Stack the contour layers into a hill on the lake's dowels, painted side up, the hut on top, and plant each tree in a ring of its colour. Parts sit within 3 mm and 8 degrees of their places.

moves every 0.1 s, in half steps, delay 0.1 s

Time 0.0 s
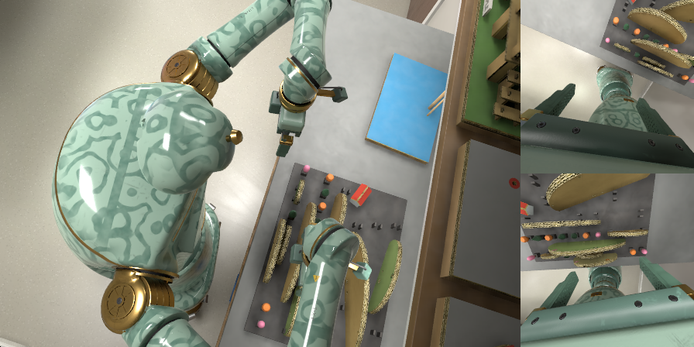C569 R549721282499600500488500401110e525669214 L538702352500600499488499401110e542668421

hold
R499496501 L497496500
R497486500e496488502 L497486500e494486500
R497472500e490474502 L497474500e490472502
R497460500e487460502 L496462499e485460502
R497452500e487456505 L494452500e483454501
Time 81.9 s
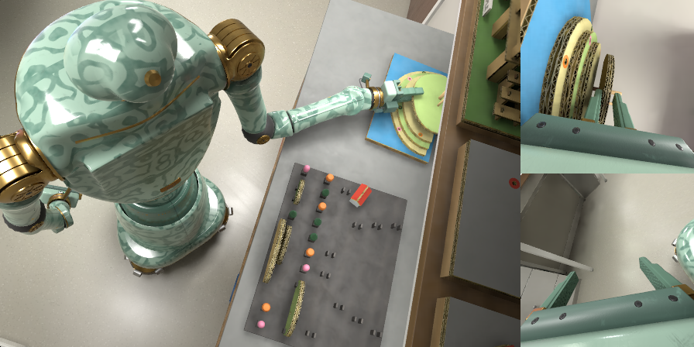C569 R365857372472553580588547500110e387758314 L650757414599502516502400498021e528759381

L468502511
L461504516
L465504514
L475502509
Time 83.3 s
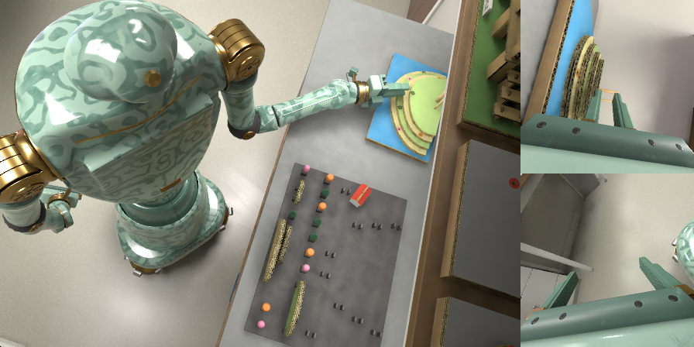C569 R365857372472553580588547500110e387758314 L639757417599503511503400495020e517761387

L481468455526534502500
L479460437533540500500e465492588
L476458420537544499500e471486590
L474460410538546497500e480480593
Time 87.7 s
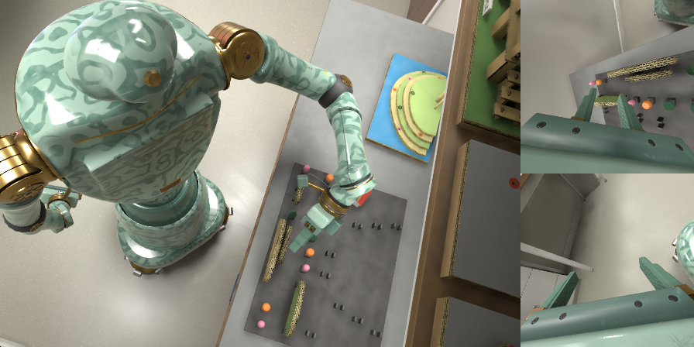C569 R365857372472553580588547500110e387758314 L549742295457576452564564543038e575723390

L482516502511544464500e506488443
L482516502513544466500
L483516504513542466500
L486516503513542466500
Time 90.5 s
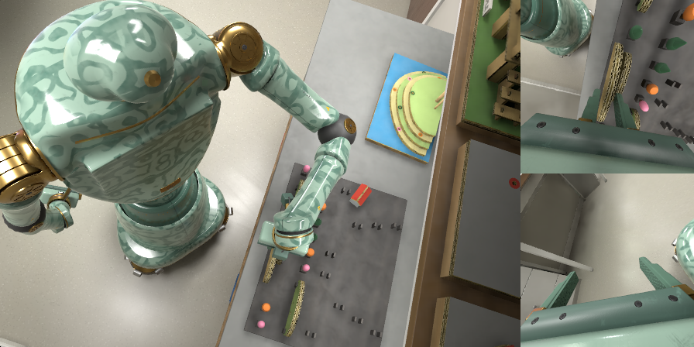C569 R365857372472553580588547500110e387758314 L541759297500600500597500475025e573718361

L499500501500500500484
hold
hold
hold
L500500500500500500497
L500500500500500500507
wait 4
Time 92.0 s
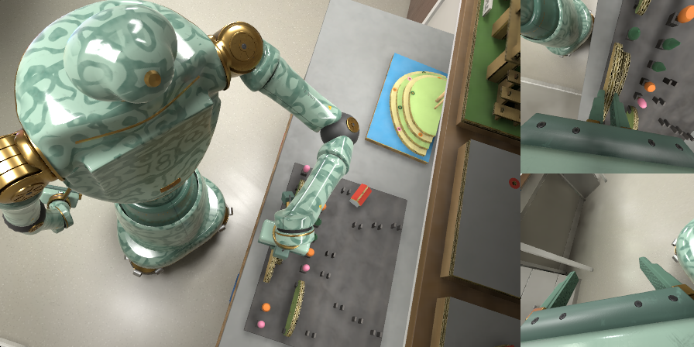C569 R365857372472553580588547500110e387758314 L541753297500600500597500475011e575713360

L498418493476498502500
L507426487467500497500
L515442481466502490500e505506518
L526462472465502482500
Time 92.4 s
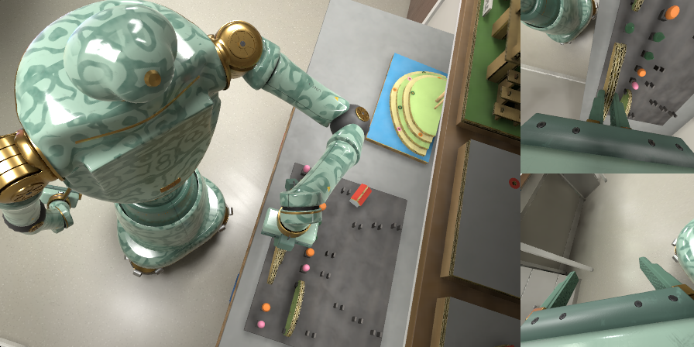C569 R365857372472553580588547500110e386758314 L542737295501598481597494475011e578709364

L535476465466502474500
L544488459469504466500
L546498459472504460500
L542506460476504456500
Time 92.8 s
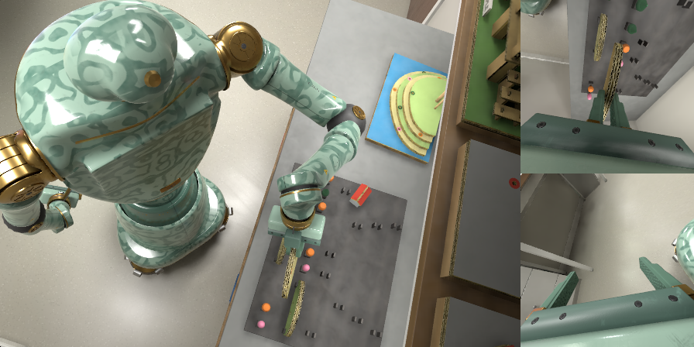C569 R365857372472553580588547500110e386758314 L551733286522587457591466477011e575716365

L538508465478504456500
L533508468481504455500
L531506472481506455500
L529504478483506454500
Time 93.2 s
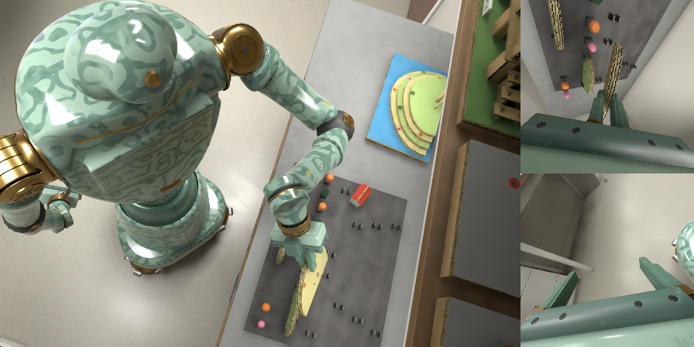C569 R365857372472553580588547500110e386758314 L558734280543572446578440481011e572723366

L529502480483508454500
L528502482481510455500
L528500485481512455500
L526500489481514455500
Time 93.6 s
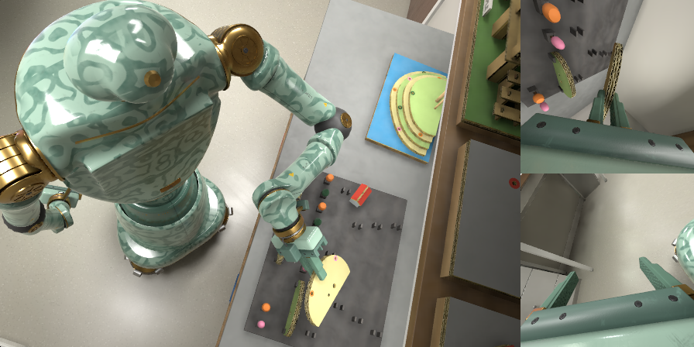C569 R365857372472553580588547500110e386758314 L564735276560544433549414487011e573723371

L528498490481514455500
L528496493481516455500
L527494495483516457500
L522494496486516462500
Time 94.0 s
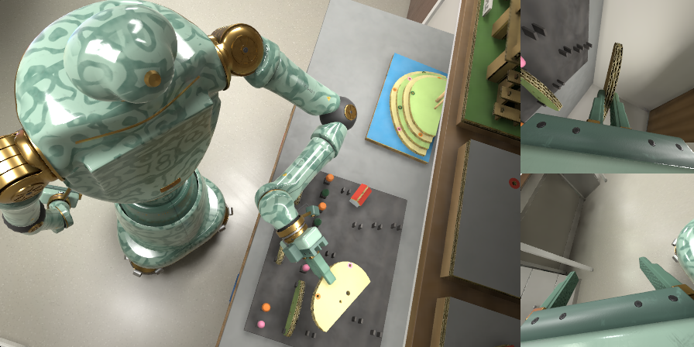C569 R365857372472553580588547500110e386758314 L570735274561515422518402495011e576720377

L517494496490514469500
L513496498493510478500
L506498500497506486500
hold
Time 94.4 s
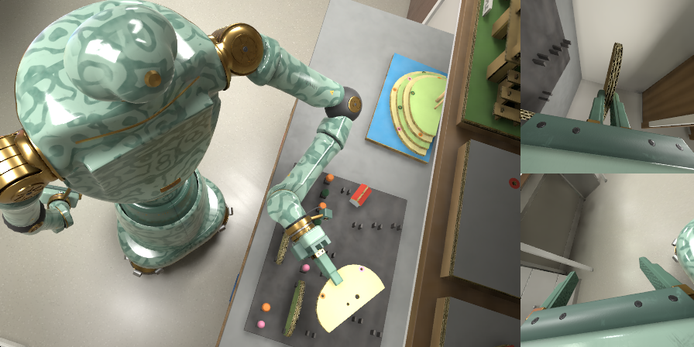C569 R365857372472553580588547500110e386758314 L573734273556501417501400499011e578718380

hold
L500498500
hold
L500500500
R499508501e503510500 L501510499e495524506
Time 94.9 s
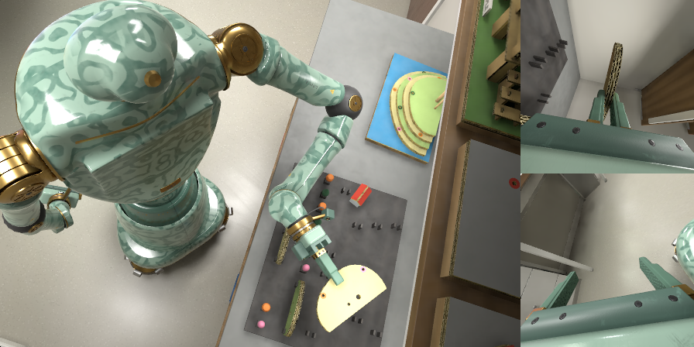C569 R365857372472553580588547500110e386758314 L573734273556501417500400499011e578718380

R499524501e504526501 L501528499e491556510
R499536501e506540500 L500542500e489574512
R500538500e506540497 L500536500e492572512
R501530499e506530497 L499520501499500499500e491556510
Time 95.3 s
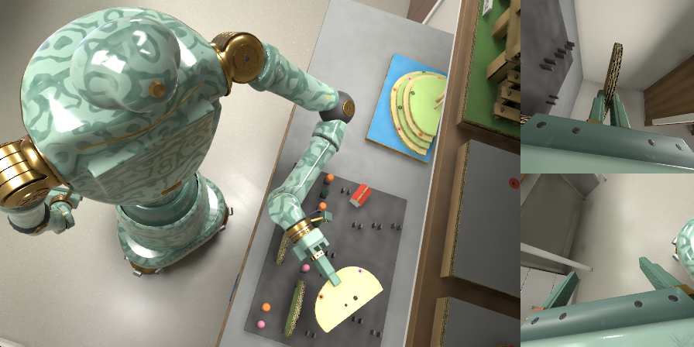C569 R365865372472553580588547500110e388764314 L573742273556501417501400499011e576731383

R501514499e503514500 Le492532509
L500496503499500499500
hold
hold
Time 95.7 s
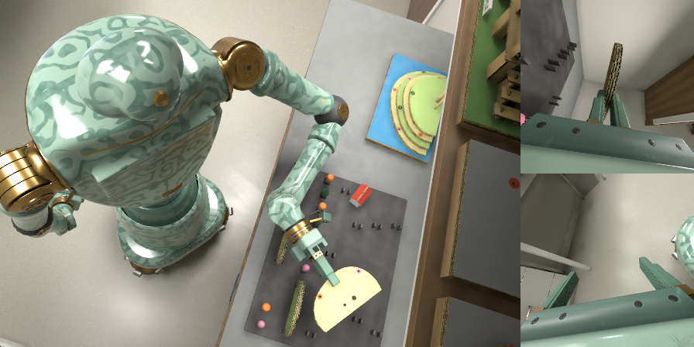C569 R365865372472553580588547500110e388766314 L573742273556500417500400500011e575735384

hold
B500501501
B499506507
L500500500 B498514517
B496522528
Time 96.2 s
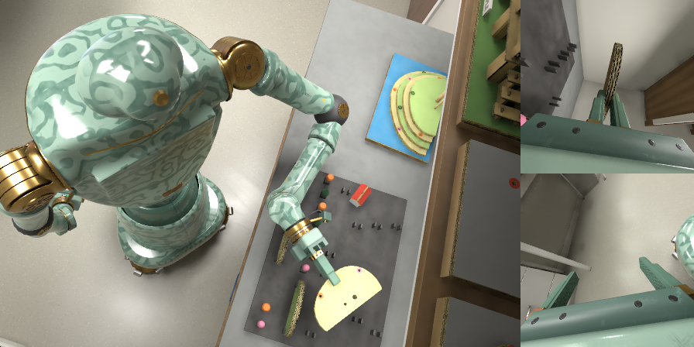C569 R366866372471553580589546502110e391766314 L576742277557500418500400500011e576735388

B494529537
B492536546
B491542554
B490546560
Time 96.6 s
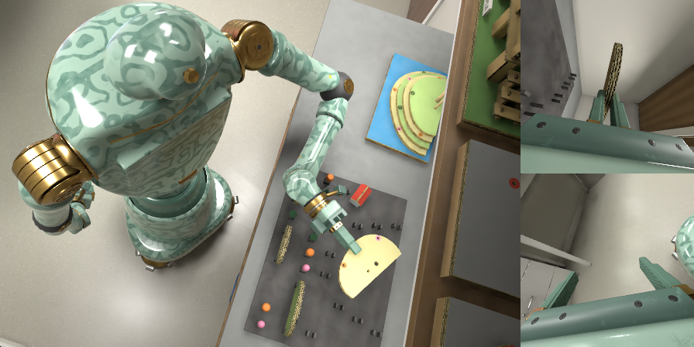C569 R374866372462553576588546511110e407766318 L593742301566500425500400500011e582735415

B489549564
B488551566
B488552566
B488552566
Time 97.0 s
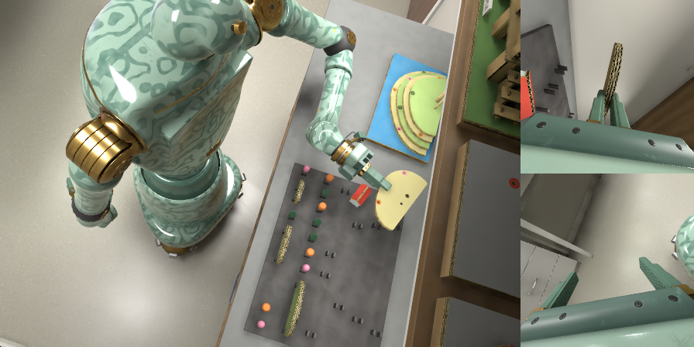C569 R389865375447553567583547529110e430766328 L618742351580500440500400500011e583735456

B489550564
B490545559
B491541553
B492536546
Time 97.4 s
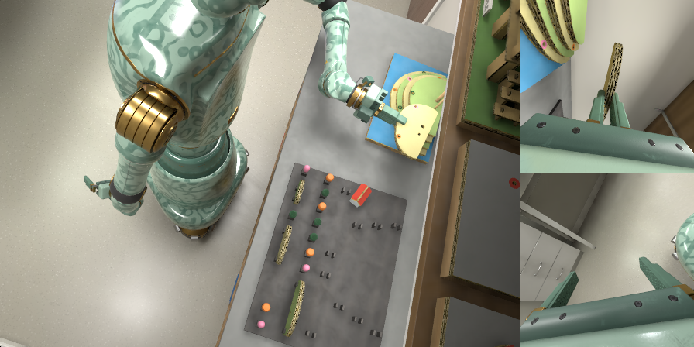C569 R400865380437553557578547542110e450766340 L630742392588500453500400500011e578735493

B494530538
B496522529
B497514518
hold
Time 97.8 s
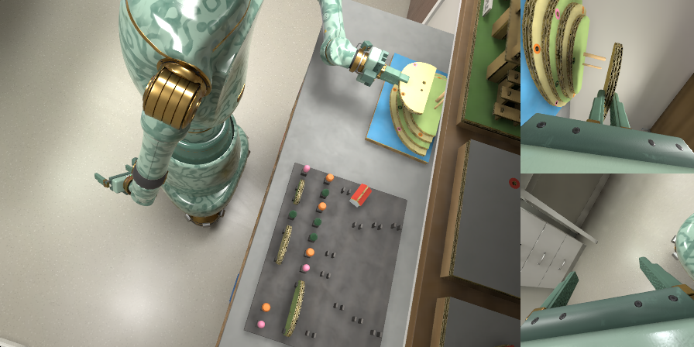C569 R406865383432553551573547550110e459766348 L634742419593500463500400500011e573735512

hold
hold
hold
hold
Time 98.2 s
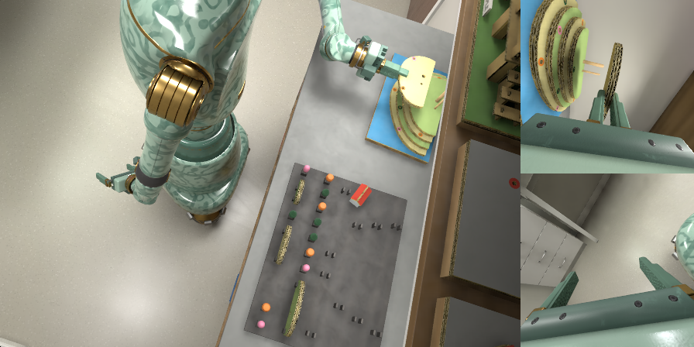C569 R406865383432553550573547550110e459766348 L634742420593500463500400500011e573735512

hold
R500500500
hold
hold
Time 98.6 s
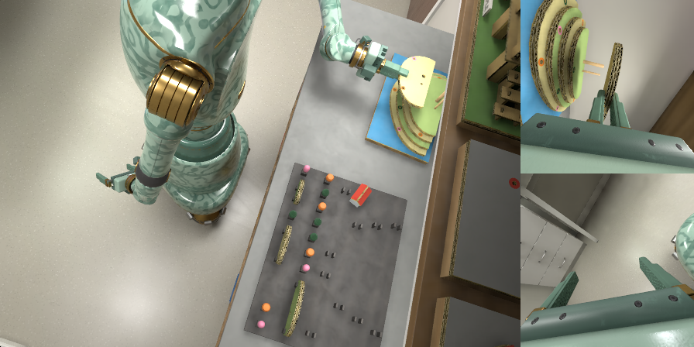C569 R406865384432553550573547550110e459766348 L634742420593500463500400500011e573735512

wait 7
L499500501
hold
hold
hold
L506498497
L517498494
L532496489
L543496486
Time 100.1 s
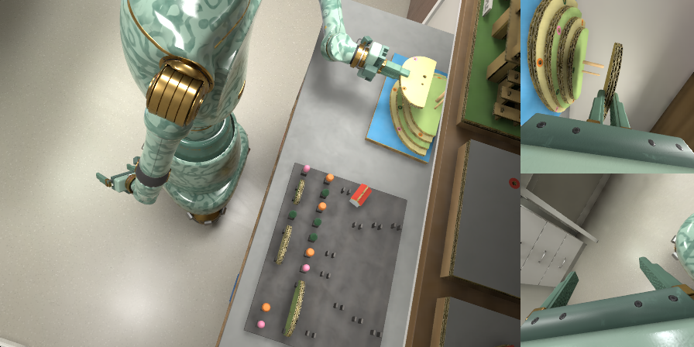C569 R406865384432553550573547550110e459766348 L636742419593500463500400500011e574734510

L550498484
L553498484501500501500
L553498484
L550500484503500500500
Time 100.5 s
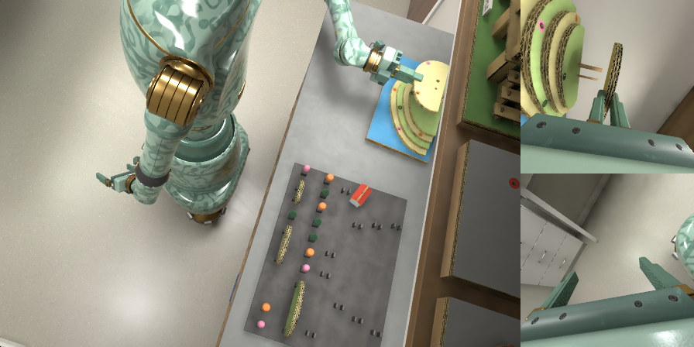C569 R406865384432553550573547550110e459766348 L647742416593501463500400499011e578733505

L536502487
L522506493
L508508497
L503510500
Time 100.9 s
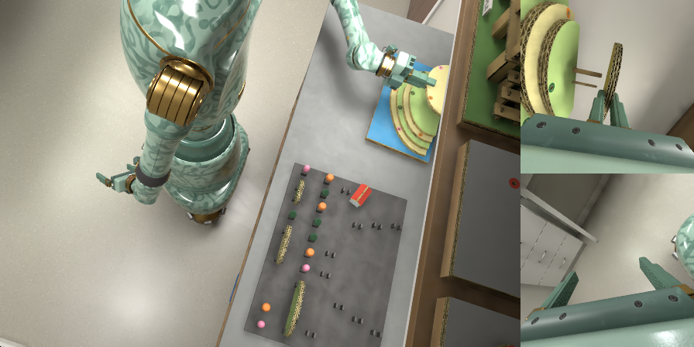C569 R406865383432553550573547550110e459766348 L654743413593501463500400498011e580732502

L499514501
L499514501
L500514500
L500512500
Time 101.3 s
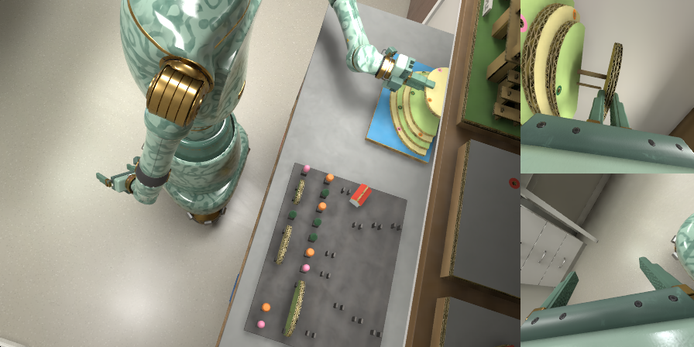C569 R406865384432553550573547550110e459766348 L654745413593501463500400498011e579733501

L500514500
L500514500
L499520499
L497524500
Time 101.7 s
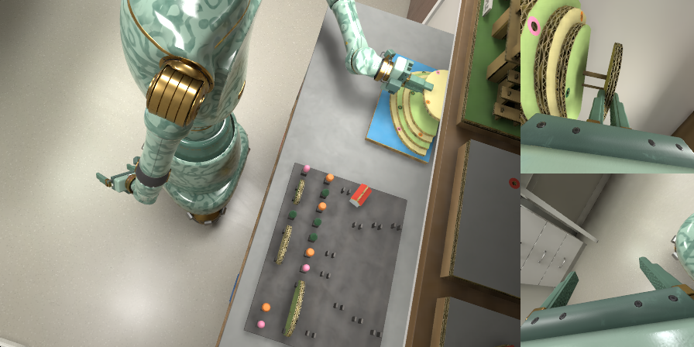C569 R406865384432553550573547550110e459766348 L654749413593501463500400498011e579734501

L499524501
L500518500
L500510500
hold
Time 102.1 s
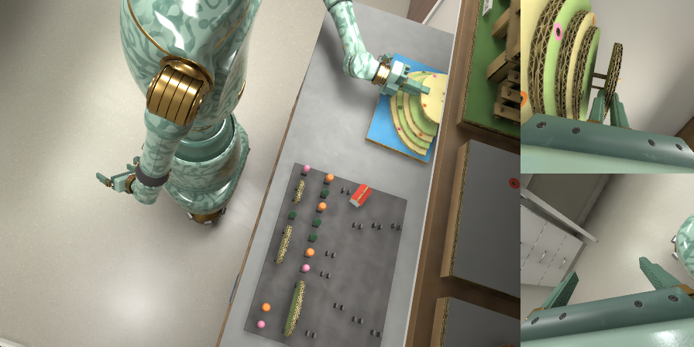C569 R406865384432553550573547550110e459766348 L654753413593501463500400498011e578736500

hold
hold
L500500500500500500510
L500500500500500500509
hold
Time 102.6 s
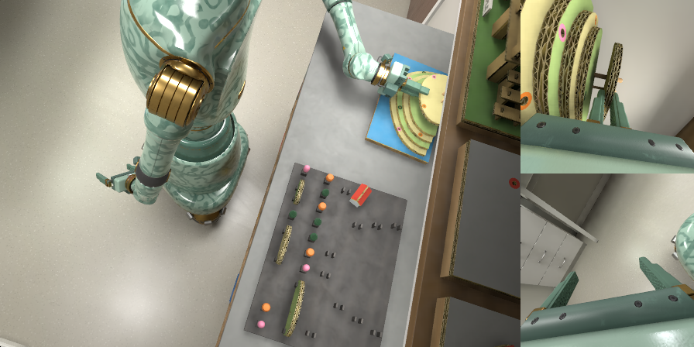C569 R406865383432553550573547550110e459766348 L654753413593501463500400498022e578736500

hold
L496498502
L489498503
L478500509
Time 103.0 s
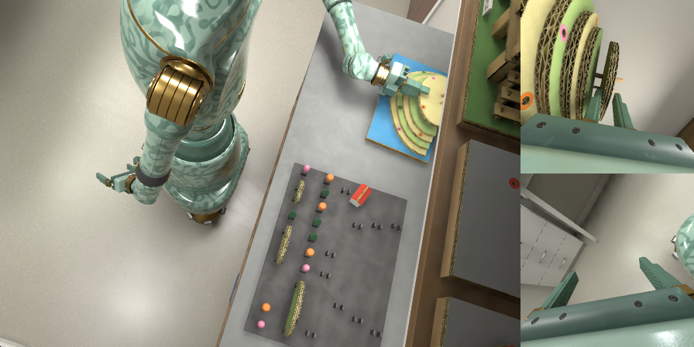C569 R406865384432553550573547550110e459766348 L652754414593501463500400498021e577736500

L468504514
L465506514
L475504509
L485502505
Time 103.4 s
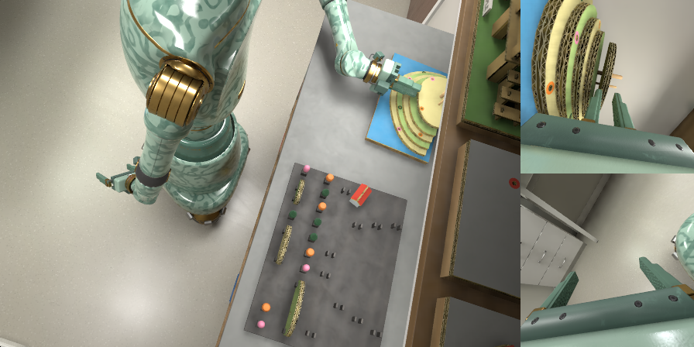C569 R406865383432553550573547550110e459766348 L647754416593501463500400498020e575737504

hold
hold
hold
L492498503497500503500
L485498505496500507500
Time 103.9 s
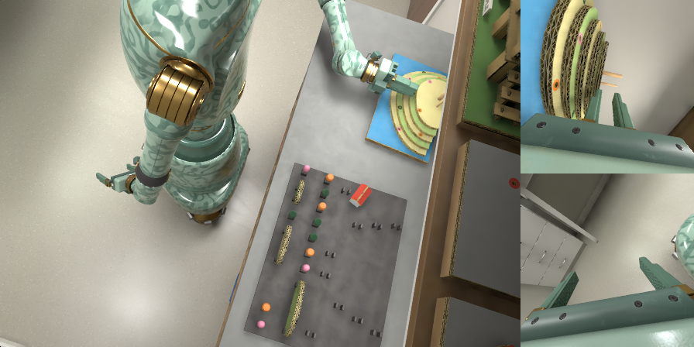C569 R406865384432553550573547550110e459766348 L645754416593501463501400499020e574738505

L480498506491500516500
L482498508483502525500
L482498505474502534500
L485496502469500539500
